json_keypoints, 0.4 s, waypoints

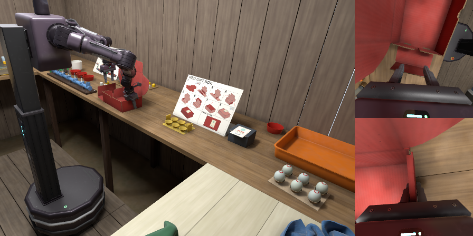R 502 -154 19, 27 2 -96, 2 -100 -1, 14. L 480 136 146, 3 -1 -100, -99 -16 -3, 51. Base. Camera -384 -1446 698, 65 62 -44, 71 -70 6
{"right": {"points": [469.9, -155.6, 135.0, 501.7, -136.9, 19.5, 502.4, -170.7, 19.2]}, "left": {"points": [476.2, 137.5, 266.0, 445.2, 130.5, 145.0, 515.5, 141.9, 147.3]}, "base": [0.0, 0.0, 0.000]}

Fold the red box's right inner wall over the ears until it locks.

{"right": {"points": [465.2, -155.9, 114.5, 500.0, -138.0, -0.1, 500.7, -171.8, -0.2]}, "left": {"points": [479.8, 188.9, 263.6, 446.7, 150.9, 144.9, 519.8, 211.1, 143.0]}}
